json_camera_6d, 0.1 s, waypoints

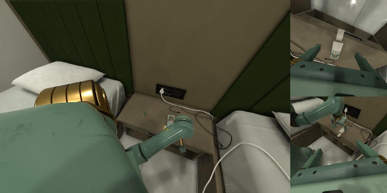R 255 315 238, -23 -20 95, 88 -47 11, 110. L 174 217 587, 8 44 89, -98 -14 15, 110. Camera 680, 0 -72 -69
{"right": {"position": [0.255, 0.315, 0.238], "rotation": [-0.422, -0.860, -0.286, 0.877, -0.468, 0.113], "gripper": 0.110}, "left": {"position": [0.174, 0.217, 0.587], "rotation": [-0.198, 0.886, -0.419, -0.977, -0.145, 0.154], "gripper": 0.110}}

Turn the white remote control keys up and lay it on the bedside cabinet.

{"right": {"position": [0.255, 0.315, 0.238], "rotation": [-0.423, -0.860, -0.286, 0.876, -0.469, 0.112], "gripper": 0.110}, "left": {"position": [0.173, 0.216, 0.584], "rotation": [-0.197, 0.885, -0.422, -0.978, -0.147, 0.148], "gripper": 0.110}}
